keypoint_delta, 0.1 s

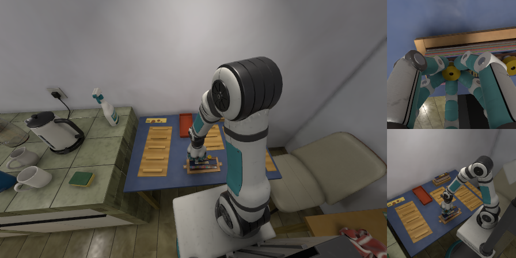R 20 761 399, 0 100 0, 56 0 -83, 18, tips 0 -20 146, 19 -6 147, 10 13 146, -8 12 146, -16 -5 146. Base. Camera 844, 0 77 64, 100 0 0

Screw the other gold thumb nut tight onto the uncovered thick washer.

R500500500508499488492500512t500505497i493501497m498494497r502495497l507500497 B500500500
